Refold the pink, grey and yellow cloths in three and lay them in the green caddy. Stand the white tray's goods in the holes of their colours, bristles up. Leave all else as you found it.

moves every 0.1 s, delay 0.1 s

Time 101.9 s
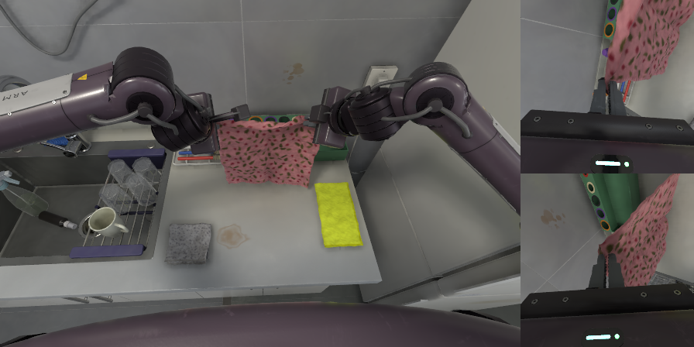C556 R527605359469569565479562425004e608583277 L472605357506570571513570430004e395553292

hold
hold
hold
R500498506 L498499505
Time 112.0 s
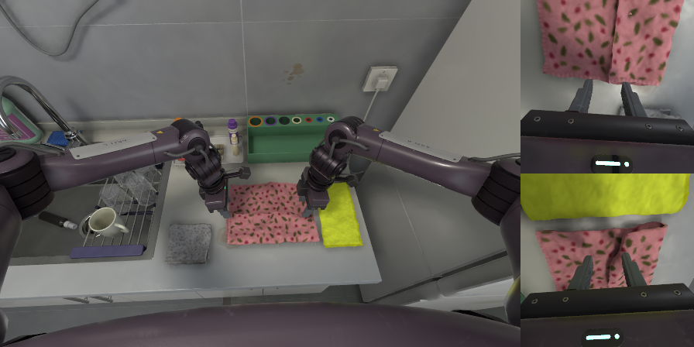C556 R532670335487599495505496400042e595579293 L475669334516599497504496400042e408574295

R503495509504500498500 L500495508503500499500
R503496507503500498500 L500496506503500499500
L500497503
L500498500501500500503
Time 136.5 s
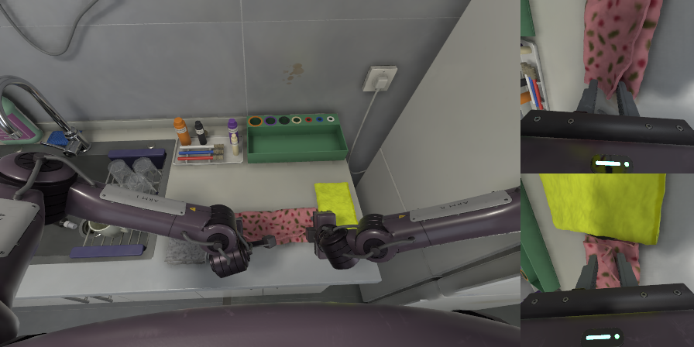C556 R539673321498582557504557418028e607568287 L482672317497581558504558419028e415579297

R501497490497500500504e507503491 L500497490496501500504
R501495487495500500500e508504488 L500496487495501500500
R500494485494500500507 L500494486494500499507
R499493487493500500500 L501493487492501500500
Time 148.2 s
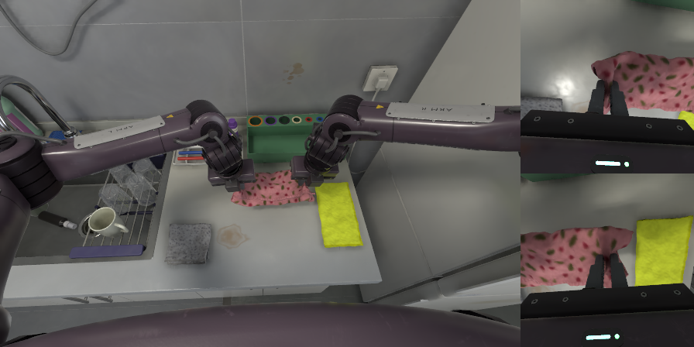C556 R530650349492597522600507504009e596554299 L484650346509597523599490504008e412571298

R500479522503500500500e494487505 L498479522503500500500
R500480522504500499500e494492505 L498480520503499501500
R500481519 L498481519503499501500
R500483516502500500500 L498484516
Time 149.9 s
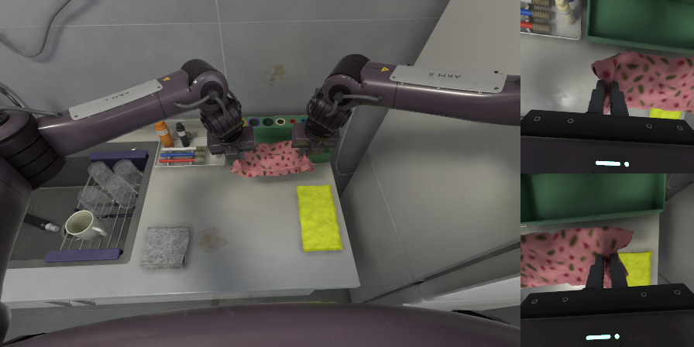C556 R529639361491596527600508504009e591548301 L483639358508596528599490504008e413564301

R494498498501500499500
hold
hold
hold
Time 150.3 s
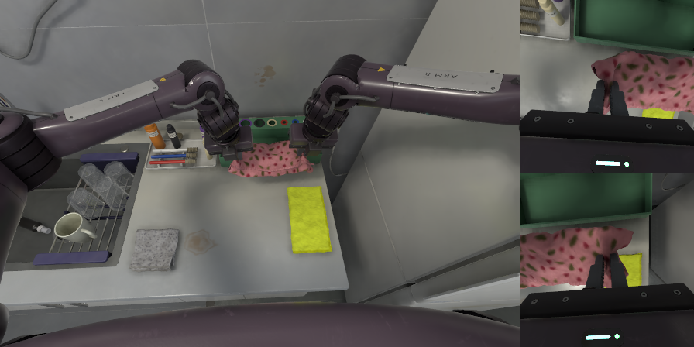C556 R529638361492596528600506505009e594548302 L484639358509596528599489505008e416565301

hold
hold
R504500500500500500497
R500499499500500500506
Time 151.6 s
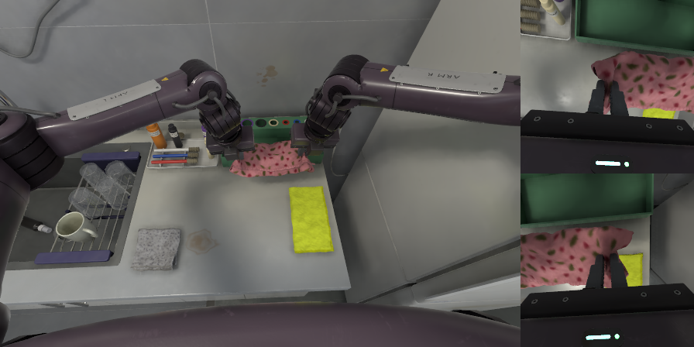C556 R530639361492596527600507505009e593548301 L484639358509596528599490504008e415564301

R500512499e497514501 L499512498e501513501
R500519499e498521501 L499519499e501521500
R500523499e498523502 L499523499e502523500
R500524499e497523502 L499524499e502522500
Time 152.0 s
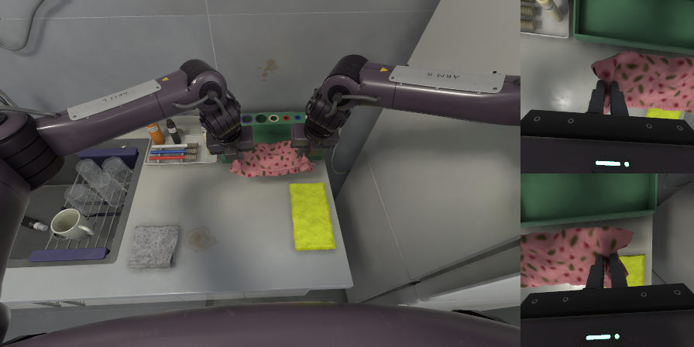C556 R530640361492596527600507505009e593547301 L484640358509596528599490504008e415564301

R500522498e497522502 L499521499e502521500
R500515499e498518501 L500515498e501517501
R500507499e499512501 L500507498e501512501
hold
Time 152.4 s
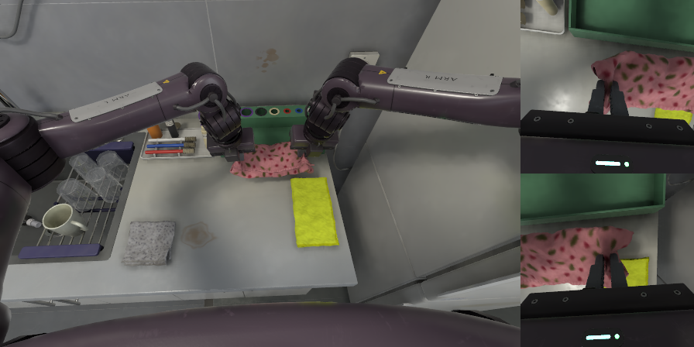C556 R530639361492596527600507505009e593548301 L484639358509596528599490504008e415565301

hold
hold
hold
hold
R500498503 L499498503
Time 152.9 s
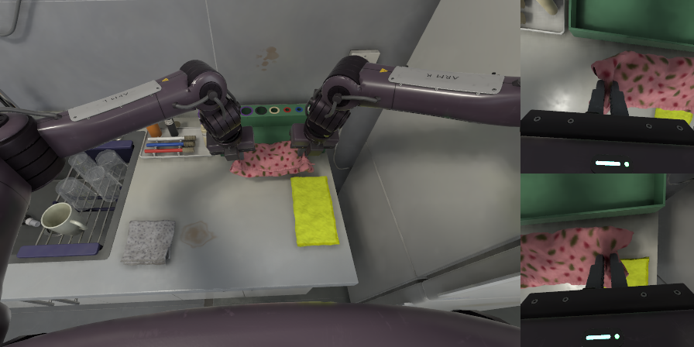C556 R530639361492596527600507505009e593548301 L484639358509596528599490504008e415565301

R500496508501500500500 L499496509501500500500
R499495513 L499495514
R499495517501500500500 L498495517501500500500
R499495520502500500500 L498495520502500500500
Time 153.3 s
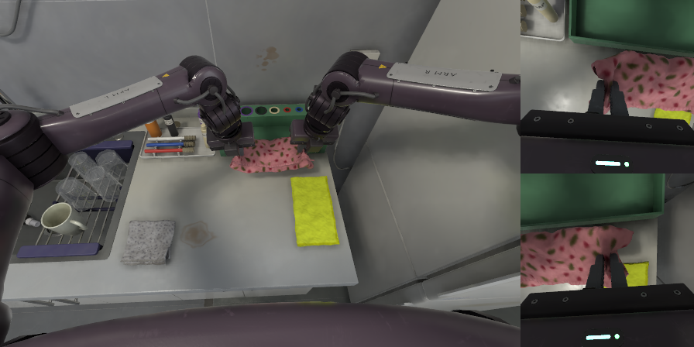C556 R529638366492596528600507505009e590548303 L484638363509595529599489504008e417564302

R499495521 L499496521
R499496521 L499497522502499500500
R500497521502500499500 L498497522
R499498521 L499498522502500501500
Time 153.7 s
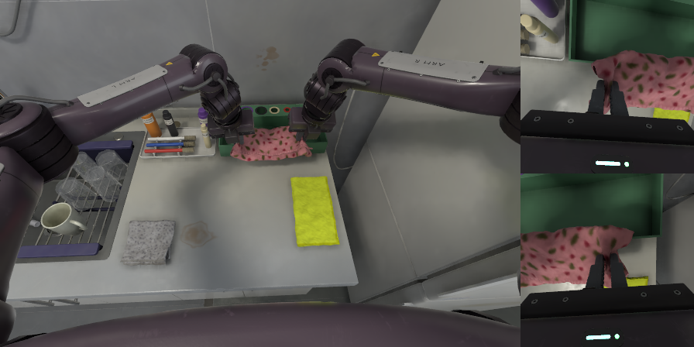C556 R529636376492595530600507505009e585548305 L484636373509595531599489505008e422562304

R499499522502500500500 L499499522502500501500
R500500523502500500500 L499500523502500500500
R500502524502500500500 L499501524502500500500
R499504525502500500500 L499504525502499500500
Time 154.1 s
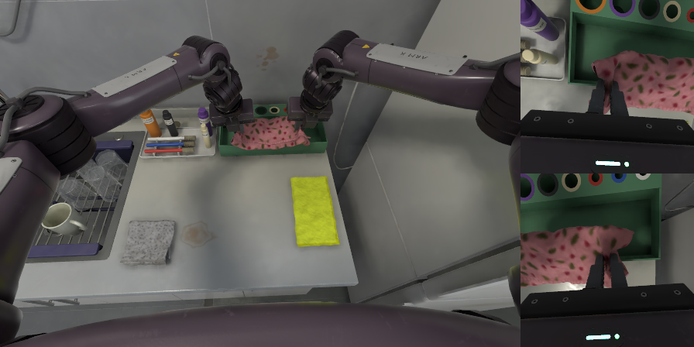C556 R529637388492594532600507505009e578549308 L483637385508594533599490504008e430561306

R499506524503500500500 L499506524502499500500
R499508518 L499508517503500500500
R500510510 L499509510
R500512504 L499513503
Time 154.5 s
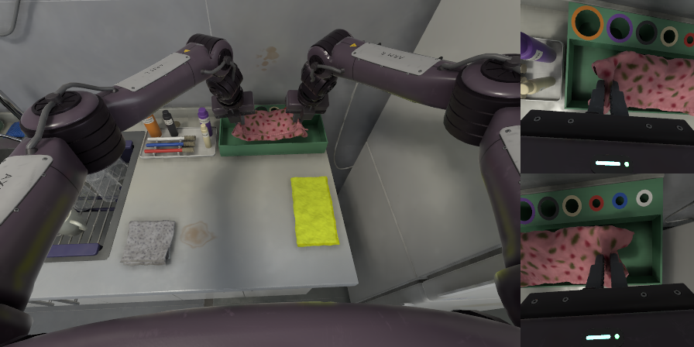C556 R529641396491593534600507505009e570552310 L483641394508593536599489505008e439562306

R500515500 L500515499500500500500
R500519499 L499519498
R500521499 L499522498
R500523498 L499523498500500500500
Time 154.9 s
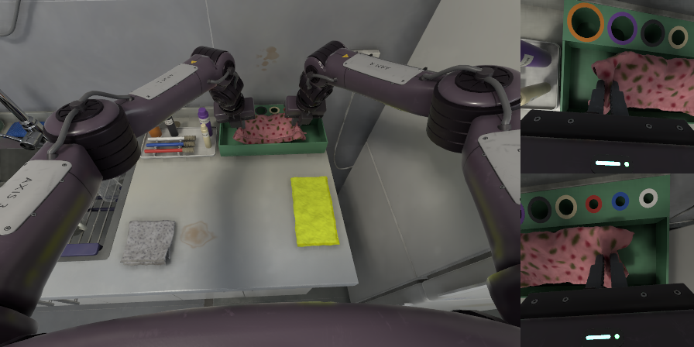C556 R529648397492593534600507505009e567558310 L484648395508593535599489504008e444566306

R500521498500500500500 L499521497
R500518498 L499518496499500500500
R500514497 L499514496
R500507498
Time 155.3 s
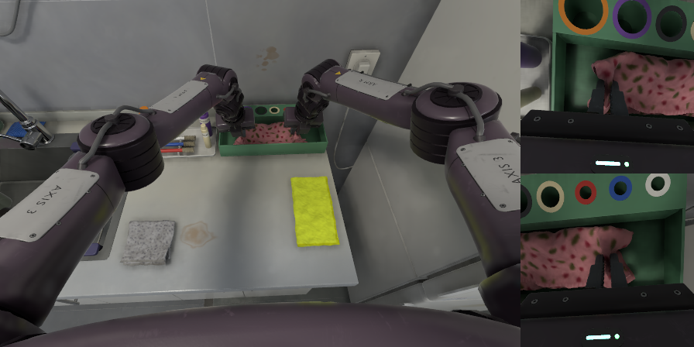C556 R529658397491594534600507505009e564563310 L484658395509594534599489504008e458569303

hold
hold
hold
hold
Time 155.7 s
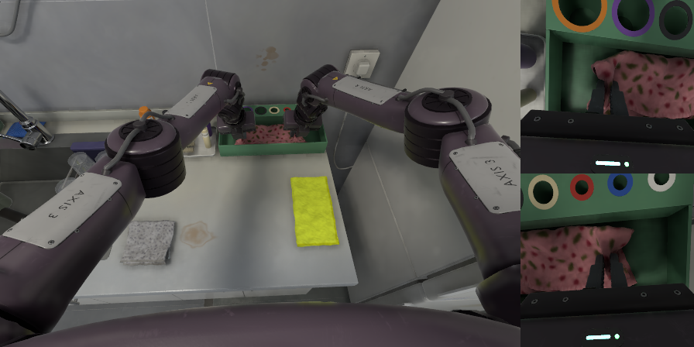C556 R529659397492593534600507505009e563563310 L484659396509593534599489504008e459570303

R500498498499500500500
hold
R501499497500500500511 L498498495500500500512
R502499497 L497498495e497501501
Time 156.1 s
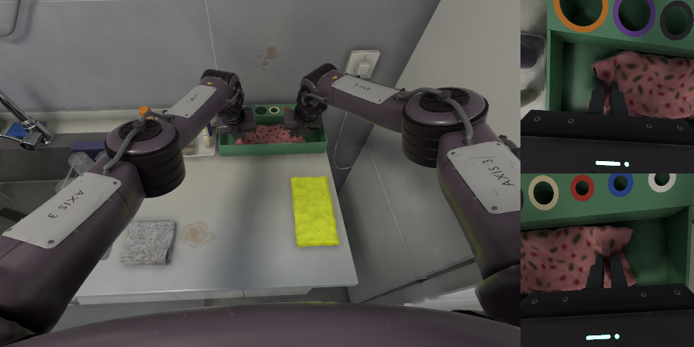C556 R529659397492594534600507505009e563563310 L484659396509593535599489504008e459570302

R505498498500500500523 L496498494500500500524e490501502
R506497498 L494498494e487499502
R505496498500500500517 L495496494500500500534e489499501
R505497498 L496495494e494502500
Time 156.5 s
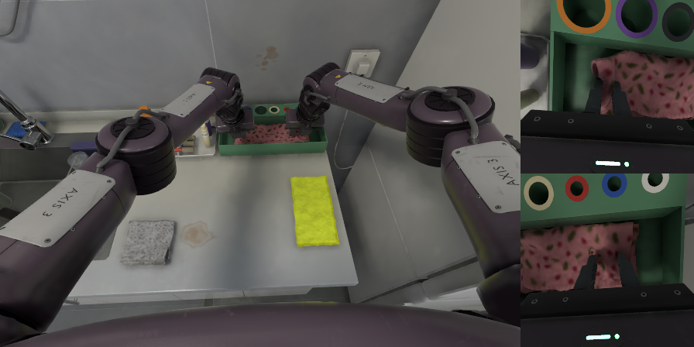C556 R531658397491594534600507505039e565562310 L483658395508594534599490504028e453569304

R504497498 Le499502499
hold
hold
hold
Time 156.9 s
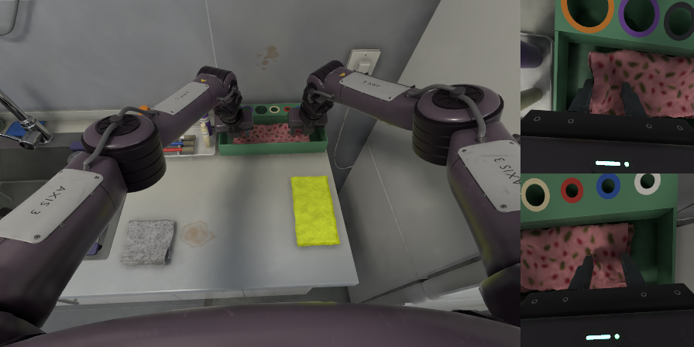C556 R532657397491594533600507505042e566562310 L482657395508594534599490504042e451569304

hold
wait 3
R499499497
hold
R500498497
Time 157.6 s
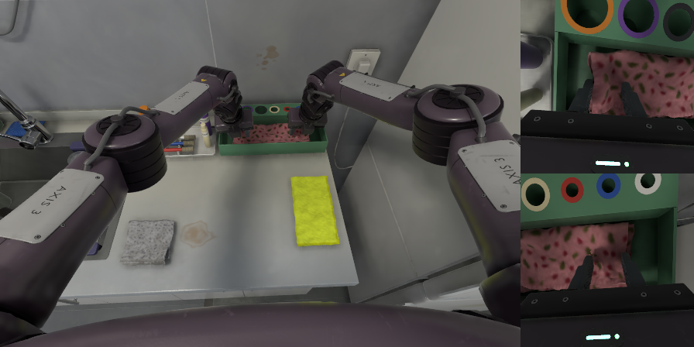C556 R532657397491594533600507505042e566562310 L482657395508594534599490504042e452569304

hold
hold
R500494497 L499493495
R500489497501500499500 L499487494
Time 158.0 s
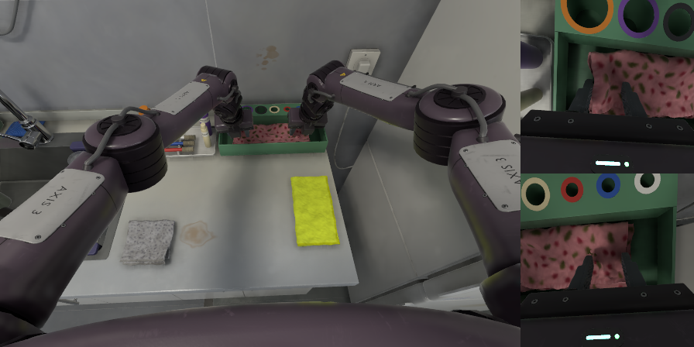C556 R532655397491594534600507505042e567561310 L482656395508594534599490504042e450568304

R500484496e502489500 L499482493
R499480494501500500503 L499480491500500500503
R500478492 L499478490
R500479490 L501478489
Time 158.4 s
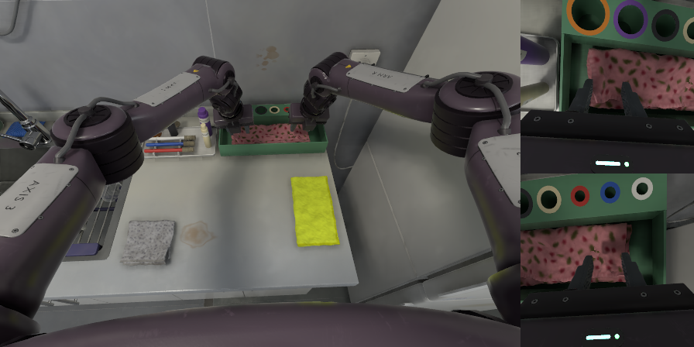C556 R532649395492593535600507505042e572556309 L482649393508593535599490504042e440565306

R498479490 L502480486
R497481488 L501480484500500500503
R495483487 L501483483
R494486486 L502486482
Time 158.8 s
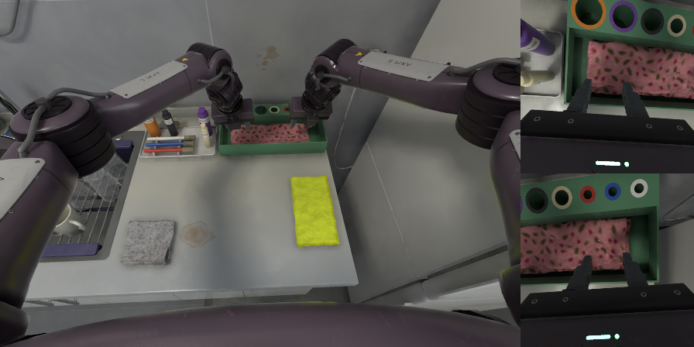C556 R531641391492593535600507505045e578551308 L483640387508593535599490504045e431562306

R494489488 L502489484
R496492491 L501492488
R498495495 L500496493500500500500
hold
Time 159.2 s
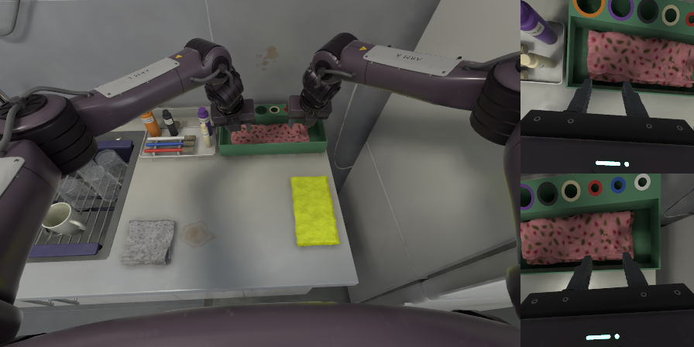C556 R529637387492593535600507505045e580549308 L484637382508593535599490505045e427561305

hold
hold
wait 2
L500499497
hold
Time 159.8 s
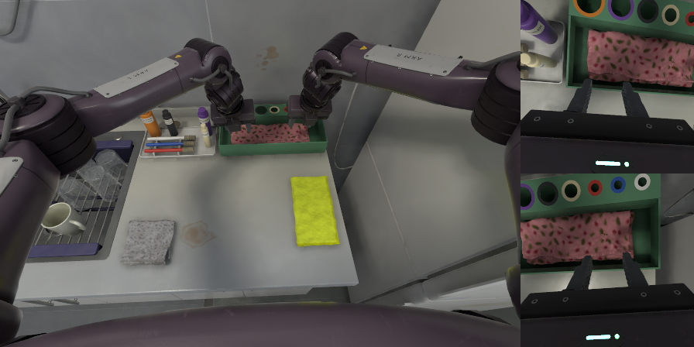C556 R529637387492593535600507505045e580549307 L484637382508593535599490504045e427561305

L500499498
hold
hold
R499498499 L499497499
R499492499e495494502 L499492499e504496500
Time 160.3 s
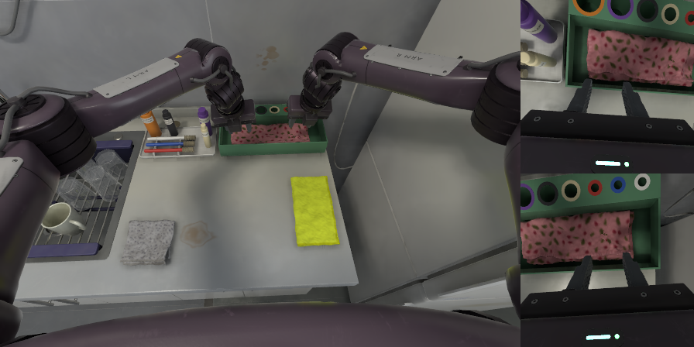C556 R529637387492593535600507505045e580549307 L484637382508593535599490504045e427561305

R500484498e495486502 L500484498e504488500
R500478498e496480502 L500478498e504480501
R500475498e496481501 L499476498e504479501
R499474498e496481501 L499474498e503479501
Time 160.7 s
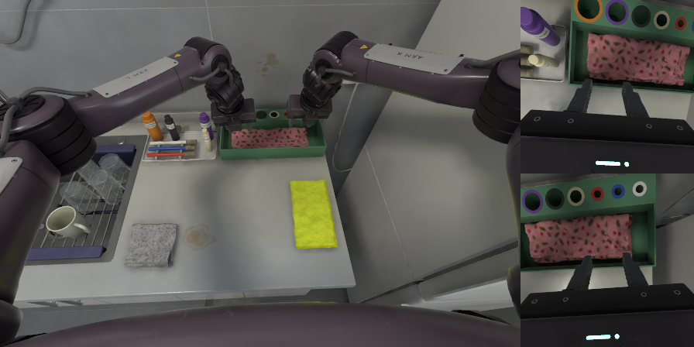C556 R529635387492593535600507505045e580549307 L484635382508593535599490505045e427562305

R500481499e495484502 L499480498e504482501
R500483499e495485502 L499483499e505483501
R500482499e495483502 L499483499e505483501
R499480498e495483502 L500480498e504482501
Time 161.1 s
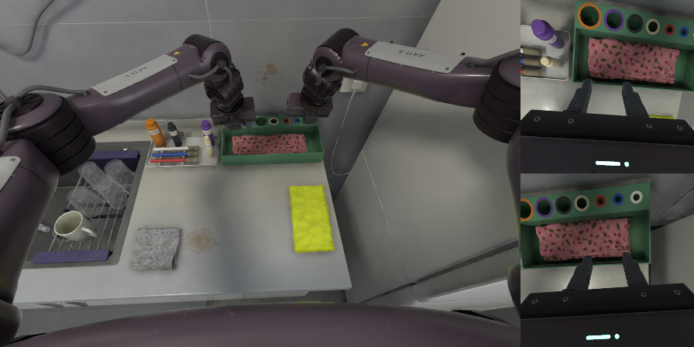C556 R529636387492593535600507505045e580549307 L484635382508593535599490505045e427562305

R499481498e495484502 L500481498e504483501
R500483498e495486502 L499483498e504485501
R500485499e495488502 L499485498e504486500
R500485499e495486502 L499486499e505484500
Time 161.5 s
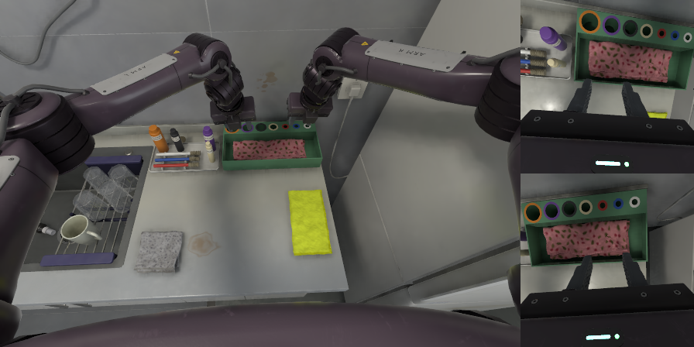C556 R529636387492593535600507505045e580549307 L484636382508593535599490505045e427562305

R500489498e494488502 L500489499e505487500
L500495498e505494501
hold
hold
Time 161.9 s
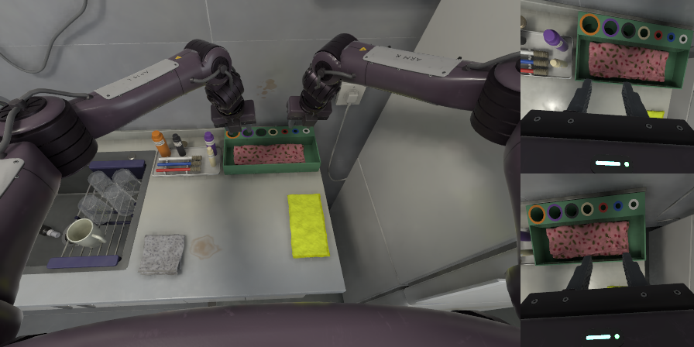C556 R529637387492593535600507505045e580549307 L484637382508593535599490505045e427561305

hold
hold
L495500492500503501500
L491502485499506502500
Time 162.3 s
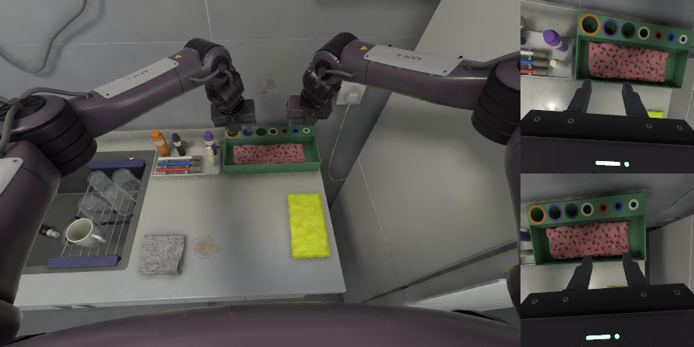C556 R529637387492593535600507505045e580549307 L484637381508594534599490503045e425561305

L486505480498508503500
L483506476497510504500
L481507472496512505500
L480508469496514506500
